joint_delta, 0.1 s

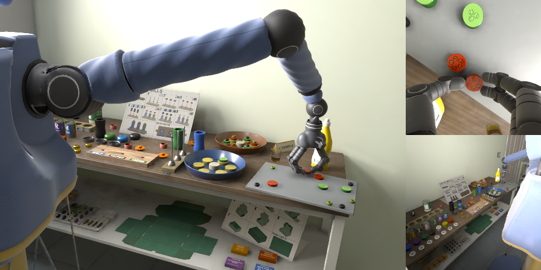R joints -11 111 -22 80 -59 25 -21, 496 -968 24, 0 0 -100, -28 96 0, 29, tips 0 -27 158, 15 24 160, -15 25 160. Torso joints 549. Base. Camera -792 -680 577, 94 10 -32, 12 -99 5

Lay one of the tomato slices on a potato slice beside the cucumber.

R519519493506487516495498t500501500i500499500m500499500 B500500500
